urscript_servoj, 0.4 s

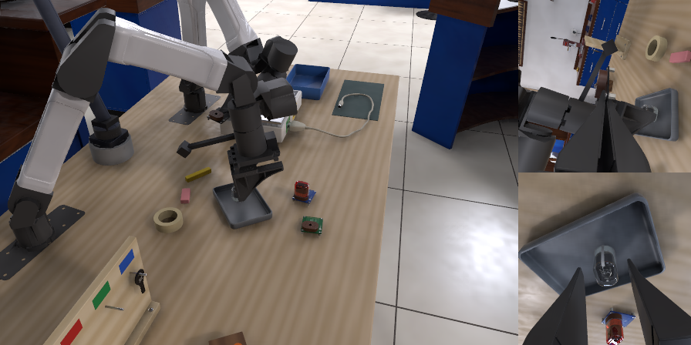R joints 39 32 81 57 92 6, 375 -47 35, 14 7 -99, -54 84 -2, 45. L joints 16 2 143 -31 17 73, 292 53 155, 0 -99 -12, -10 12 -99, 1. Camera 703 -675 581, -33 74 -58, 92 40 -1
servoj([0.6793, 0.5651, 1.4224, 1.0008, 1.6068, 0.1065]) # right
rq_move(102) # right
servoj([0.2738, 0.0426, 2.4931, -0.5403, 0.2943, 1.2659]) # left
rq_move(253) # left

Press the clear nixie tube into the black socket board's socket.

servoj([0.6793, 0.5651, 1.4316, 0.9939, 1.6074, 0.1029]) # right
rq_move(219) # right
rq_move(255) # left
